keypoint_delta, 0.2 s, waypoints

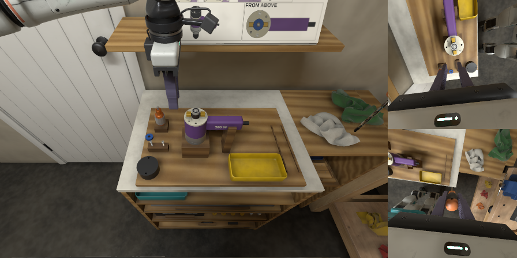R 374 172 258, 0 100 0, 100 0 0, 33. L -54 327 358, 0 100 0, 0 0 -100, 33. Base. Head 0 52. Camera 563, 0 79 62, 100 0 0

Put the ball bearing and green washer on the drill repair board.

R500500500533500500468500500 L541496490500499501500499501 B500500500 E500499
